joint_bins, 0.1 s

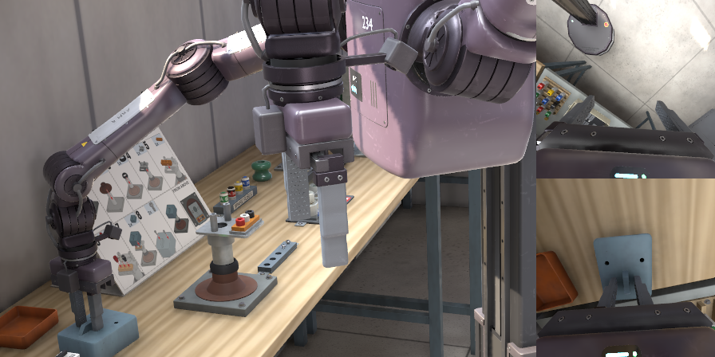R joints 71 32 -110 43 -57 10 60, 568 -360 880, 0 0 -100, -72 69 0, 30. L joints 17 134 -10 118 -77 42 112, 330 440 1307, 0 0 -100, 0 100 0, 110. Torso joints 902. Base. Camera 508 1164 1590, -18 -94 -30, -97 21 -8

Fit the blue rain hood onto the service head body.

128 128 128 129 128 128 129 0 128 128 128 128 128 128 128 255 128 128 128 128
